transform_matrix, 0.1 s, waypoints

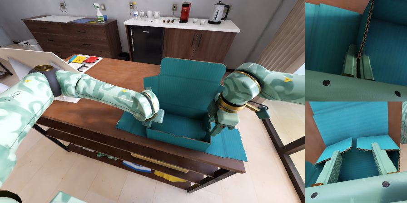R 481 -135 80, 1 1 -100, -100 -3 -1, 54. L 488 109 24, 42 0 -91, 1 -100 0, 3. Base. Head 16 46. Camera 195 23 455, 67 19 -72, 28 -96 0
right matrix: 0.027 -1.000 0.009 0.481 -1.000 -0.027 0.011 -0.135 -0.010 -0.010 -1.000 0.080; gripper: 0.054
left matrix: 0.906 0.011 0.423 0.488 0.011 -1.000 0.001 0.109 0.423 0.003 -0.906 0.024; gripper: 0.003
base: 0.000 0.000 0.000
head: 0.279 0.800

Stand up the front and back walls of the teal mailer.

right matrix: 0.030 -0.999 0.017 0.482 -1.000 -0.030 0.007 -0.135 -0.006 -0.017 -1.000 0.071; gripper: 0.055
left matrix: 0.910 0.006 0.414 0.490 0.009 -1.000 -0.006 0.108 0.414 0.009 -0.910 0.022; gripper: 0.000
head: 0.280 0.790
